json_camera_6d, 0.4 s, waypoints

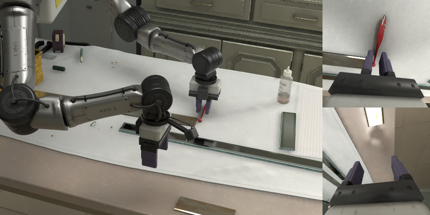R -16 116 1373, -2 85 52, -33 49 -81, 71. L 139 1 1770, -3 85 52, 96 16 -22, 19. Camera 950, 2 -85 -52
{"right": {"position": [-0.016, 0.116, 1.373], "rotation": [0.943, 0.189, -0.273, -0.332, 0.485, -0.809], "gripper": 0.071}, "left": {"position": [0.139, 0.001, 1.770], "rotation": [0.270, -0.495, 0.826, 0.963, 0.162, -0.217], "gripper": 0.019}}

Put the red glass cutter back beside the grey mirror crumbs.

{"right": {"position": [-0.016, 0.116, 1.372], "rotation": [0.943, 0.190, -0.273, -0.332, 0.485, -0.809], "gripper": 0.071}, "left": {"position": [0.139, 0.017, 1.777], "rotation": [0.272, -0.495, 0.825, 0.962, 0.162, -0.220], "gripper": 0.019}}
